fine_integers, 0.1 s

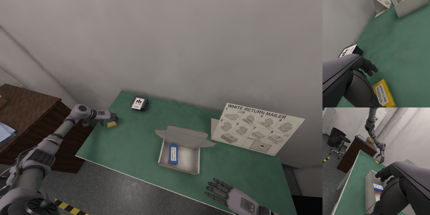R 290 -222 1023, 3 34 -94, 8 94 34, 96, tips 15 -12 123, 26 106 124, 5 106 125, -16 106 122, -39 101 104. L 402 557 901, 0 0 -100, -73 69 0, 90, tips 15 6 124, 25 -99 126, 5 -99 125, -15 -99 122, -38 -94 107. Base. Camera 225 31 1649, 52 25 -81, 44 -90 0
28956,-22182,102310,1353,30790,5395,9600,1482,-1225,12287,2596,10580,12430,500,10623,12535,-1612,10635,12175,-3947,10085,10383,40229,55740,90134,12447,-28809,26,8978,1514,554,12432,2530,-9930,12561,500,-9918,12547,-1547,-9912,12152,-3786,-9352,10732,0,0,0

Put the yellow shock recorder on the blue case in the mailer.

28987,-22118,102316,1352,30785,5412,9553,1495,-1186,12306,2546,10532,12414,500,10640,12533,-1654,10628,12180,-3970,10177,10356,40230,55748,87634,12477,-28822,-37,8971,1525,554,12434,2545,-9927,12563,500,-9933,12547,-1566,-9925,12151,-3833,-9709,10534,-5,-3,3
